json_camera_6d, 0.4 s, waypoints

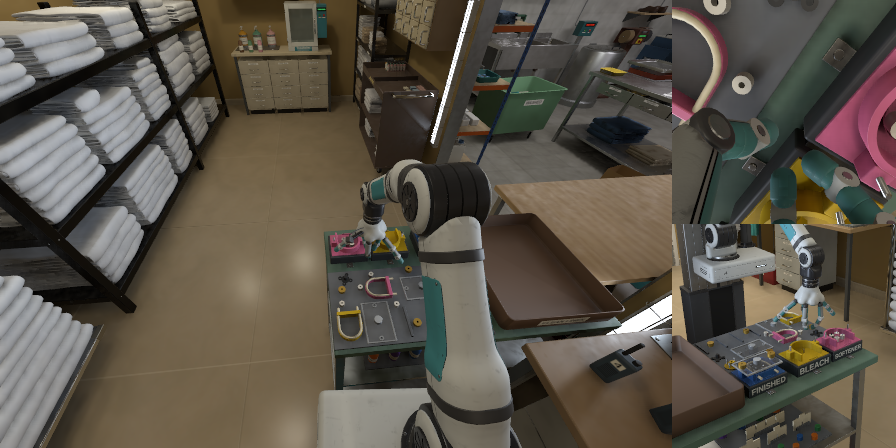R 121 95 942, 3 75 67, 26 -65 72, 24, tips 0 -20 147, 113 -36 129, 12 16 146, -12 16 146, -112 -36 129. Base. Camera 1673, 0 -72 -70
{"arm": {"position": [0.121, 0.095, 0.942], "rotation": [-0.965, -0.155, 0.210, 0.260, -0.648, 0.716], "gripper": 0.024, "thumb": [0.000, -0.020, 0.147], "index": [0.113, -0.036, 0.129], "middle": [0.012, 0.016, 0.146], "ring": [-0.012, 0.016, 0.146], "little": [-0.112, -0.036, 0.129]}, "base": [0.000, 0.000, 0.000]}

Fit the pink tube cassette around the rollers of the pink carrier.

{"arm": {"position": [0.151, 0.131, 0.920], "rotation": [-0.629, -0.492, 0.602, 0.777, -0.402, 0.484], "gripper": 0.024, "thumb": [0.000, -0.020, 0.147], "index": [0.113, -0.036, 0.129], "middle": [0.012, 0.017, 0.146], "ring": [-0.012, 0.016, 0.147], "little": [-0.112, -0.036, 0.129]}, "base": [0.000, 0.000, 0.000]}
